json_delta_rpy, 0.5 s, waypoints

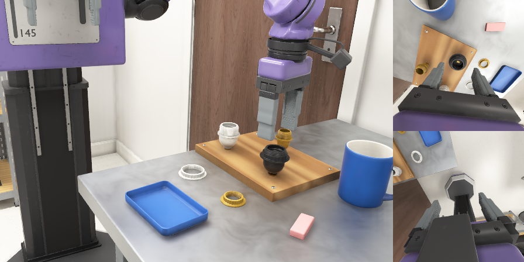R 358 -23 277, 0 0 -100, 0 -100 0, 94. L 590 283 113, 0 0 -100, 31 -95 0, 66. Camera 1071 -159 338, -81 47 -35, 48 87 4

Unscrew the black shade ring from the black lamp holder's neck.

{"right": {"position": {"x": -0.2, "y": 0.0, "z": 0.2}}, "left": {"position": {"x": -1.0, "y": 1.9, "z": -43.0}, "rotation": {"roll": 0.0, "pitch": 0.0, "yaw": -4.4}, "grip": 0.68}}
